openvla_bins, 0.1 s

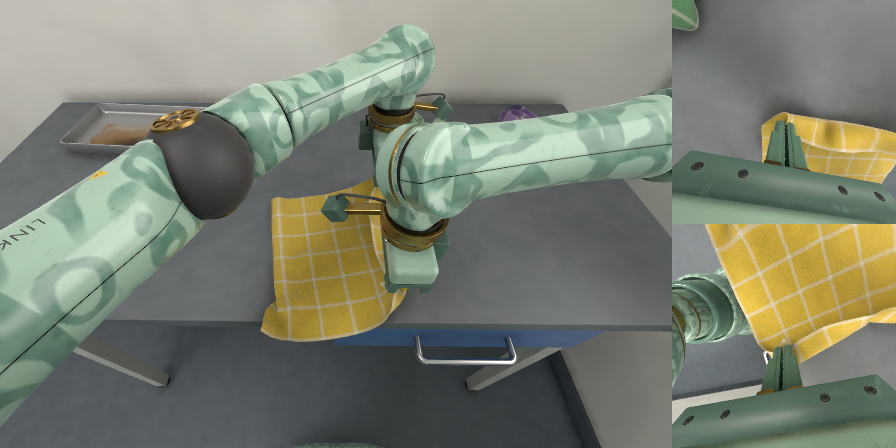R 81 79 433, 0 61 79, 0 -79 61, 2. L 81 -84 563, -1 61 79, 0 79 -61, 2. Base. Head 0 52. Camera 1322, 0 -61 -79

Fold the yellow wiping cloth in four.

128 128 128 128 128 128 0 128 128 128 128 128 128 0 128 127 128 128 128
